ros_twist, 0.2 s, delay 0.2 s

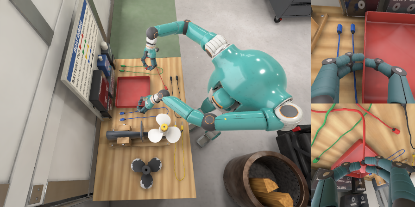R 344 -473 122, 36 27 -89, -31 94 16, 7, tips 0 -13 129, 12 10 130, -12 12 131. L 534 -306 24, 61 -38 -70, -53 -85 0, 0, tips 0 10 128, 12 -6 129, -12 -6 129. Base. Camera 663 127 1063, -21 -34 -92, -83 55 -1

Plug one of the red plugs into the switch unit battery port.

right_twist: {linear: {x: 0.000, y: 0.000, z: 0.000}, angular: {x: 0.00, y: 0.00, z: 0.00}}
right_gripper: {position: 0.000}
right_thumb: {thumb_x: 0.000, thumb_y: 0.000, thumb_z: 0.000}
right_index: {index_x: 0.000, index_y: 0.000, index_z: 0.000}
right_middle: {middle_x: 0.000, middle_y: 0.000, middle_z: 0.000}
left_twist: {linear: {x: -0.054, y: -0.008, z: -0.001}, angular: {x: 0.00, y: 0.00, z: -0.06}}
left_gripper: {position: 0.000}
left_thumb: {thumb_x: 0.000, thumb_y: -0.006, thumb_z: 0.001}
left_index: {index_x: 0.000, index_y: 0.008, index_z: -0.003}
left_middle: {middle_x: 0.000, middle_y: 0.005, middle_z: 0.000}
cmd_vel: {linear: {x: 0.000, y: 0.000}, angular: {z: 0.00}}
